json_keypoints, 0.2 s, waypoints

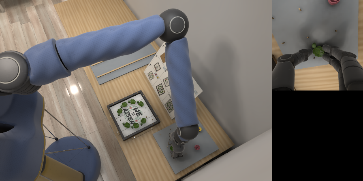R -85 -840 33, 3 0 -100, -100 -9 -3, 29, tips 0 -26 177, 15 24 178, -15 26 178. Base. Camera -342 -615 1187, 50 -3 -87, -9 -100 -2
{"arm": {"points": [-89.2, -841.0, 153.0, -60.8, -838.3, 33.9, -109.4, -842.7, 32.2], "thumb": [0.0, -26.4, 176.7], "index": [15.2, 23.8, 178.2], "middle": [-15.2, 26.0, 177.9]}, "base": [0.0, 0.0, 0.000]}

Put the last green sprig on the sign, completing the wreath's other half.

{"arm": {"points": [-90.0, -840.8, 153.4, -69.0, -838.8, 34.0, -102.7, -841.8, 32.9], "thumb": [0.0, -22.3, 175.8], "index": [15.2, 19.9, 177.2], "middle": [-15.2, 22.0, 177.2]}}
